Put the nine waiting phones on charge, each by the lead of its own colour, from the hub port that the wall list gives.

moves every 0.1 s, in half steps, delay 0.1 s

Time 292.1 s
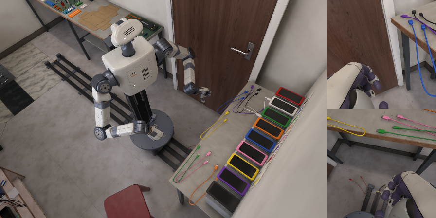C557 R463811413506574567568546443011t517529607i517566608m506543574r490540566l478539560e370800409 L551834485528593476434500425012t517472607i518433608m506457574r490460566l478461560e519787559

R500542500e500542500 L500542500e500542500
R500540500e500542500 L500540500e500540500
R500542500e500542500 L500542500e500542500
R500540500e501542498 L500540500e500542500
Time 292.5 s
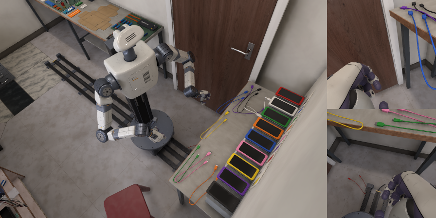C557 R463820413506574567568546443011t517529607i517566608m506543574r490540566l478539560e370809409 L551843485528593476434500425012t517472607i518433608m506457574r490460566l478461560e519796559

R500544500e500542500 L500544500e500542500
R500544500e500542500 L500544500e500542500
R500544500e500542500 L500542500e500542500
R500540500e501542498 L500540500e500542500
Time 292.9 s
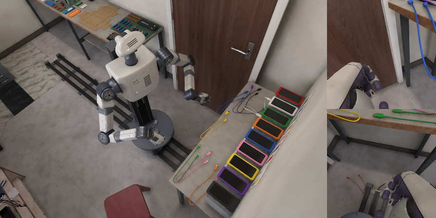C557 R463829413506574567568547443011t517529607i517566608m506543574r490540566l478539560e370818409 L551852485528593476434500425012t517472607i518433608m506457574r490460566l478461560e519805559

R500540500e501542498 L500540500e500542500
R500542500e500544500 L500544500e500542500
R500542500e500542500 L500542500e500542500
R500542500e500542500 L500542500e500542500
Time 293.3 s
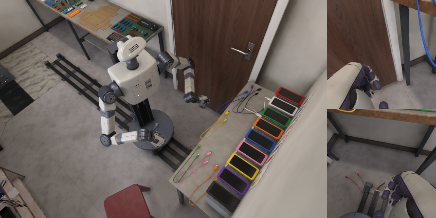C557 R463838413506574567568546443011t517529607i517566608m506543574r490540566l478539560e370827408 L551861485528593476434500425012t517472607i518433608m506457574r490460566l478461560e519814559

R500544500e500544500 L500544500e500544500
R500544500e500544500 L500544500e500544500
R500544500e500544500 L500544500e500544500
R500542500e500544500 L500542500e500542500
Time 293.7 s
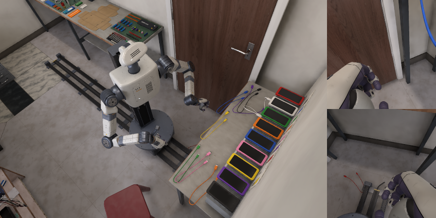C557 R463847413506574567568546443011t517529607i517566608m506543574r490540566l478539560e370836408 L551870485528593476434500425012t517472607i518433608m506457574r490460566l478461560e519823559

R500542500e500542500 L500542500e500542500
R500542500e500542500 L500542500e500542500
R500542500e500544500 L500542500e500542500
R500542500e500544500 L500542500e500542500
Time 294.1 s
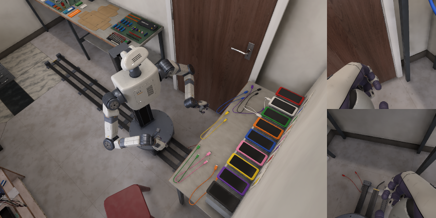C557 R463856413506574567568546443011t517529607i517566608m506543574r490540566l478539560e370845408 L551879485528593476434500425012t517472607i518433608m506457574r490460566l478461560e519832559

R500544500e500542500 L502542501e500542500
R500542500e500542500 L502542501e500542500
R500540500e501542498 L500540500e500542500
R500534500e504542498 L498536499e503542499
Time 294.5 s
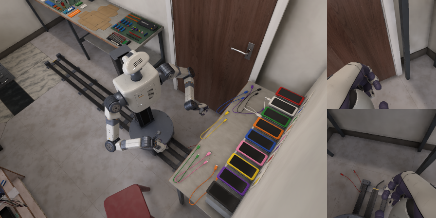C557 R463865413506574567568547443011t517529607i517566608m506543574r490540566l478539560e370854409 L552888485528593476434500425012t517472607i518433608m506457574r490460566l478461560e519840559

R500530500e505540496 L500530500e504540500
R501522498e505530496 L500522500e504528500
R500516500e501518498 L500516500e502518501
R500508500
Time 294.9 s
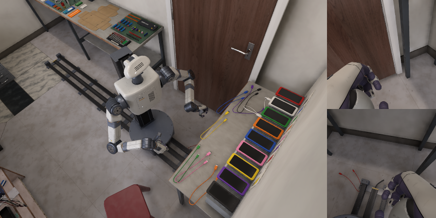C557 R463870413506574567568546443011t517529607i517566608m506543574r490540566l478539560e371862408 L552893485528593476434500425012t517472607i518433608m506457574r490460566l478461560e519848559

L500504500
hold
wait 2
R500502500 L500502500
R500508500e500508500 L500508500e500508500
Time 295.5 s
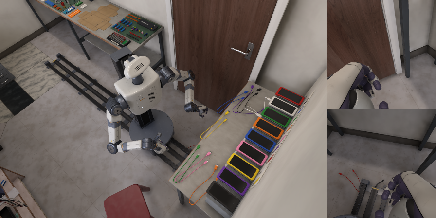C557 R463871413506574567568546443011t517529607i517566608m506543574r490540566l478539560e371863408 L552894485528593476434500425012t517472607i518433608m506457574r490460566l478461560e519849559

R500516500e500516500 L500516500e500516500
R500524500e500526500 L500524500e500526500
R500530500e500532500 L500530500e500532500
R500538500e500538500 L500538500e500538500
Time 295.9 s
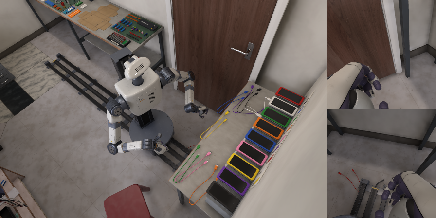C557 R463874413506574567568546443011t517529607i517566608m506543574r490540566l478539560e371866408 L552897485528593476434500425012t517472607i518433608m506457574r490460566l478461560e519852559

R500546500e499542502 L500546500e500542500
R500552500e495544504 L500552500e497546501
R500554500e495544504 L500554500e496546500
R500546500e499542502 L500546500e498544499
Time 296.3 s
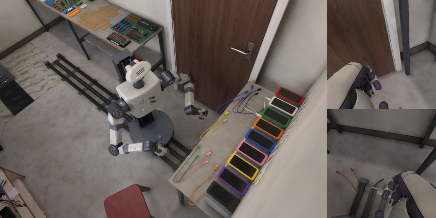C557 R463883413506574567568546443011t517529607i517566608m506543574r490540566l478539560e370874408 L552906485528593476434500425012t517472607i518433608m506457574r490460566l478461560e519861559

R500542500e500542500 L500542500e500542500
R500540500e500542500 L500540500e500542500
R500542500e500542500 L500542500e500542500
R500544500e500542500 L500544500e500542500
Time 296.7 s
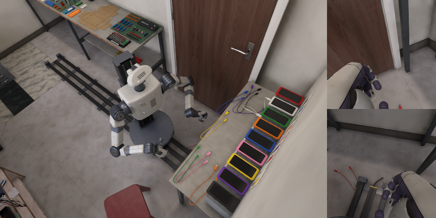C557 R463893413506574567568546443011t517529607i517566608m506543574r490540566l478539560e370883408 L552916485528593476434500425012t517472607i518433608m506457574r490460566l478461560e519870559

R500542500e500542500 L500542500e500542500
R500540500e500542500 L500540500e500542500
R500542500e500542500 L500542500e500542500
R500542500e500542500 L500542500e500542500
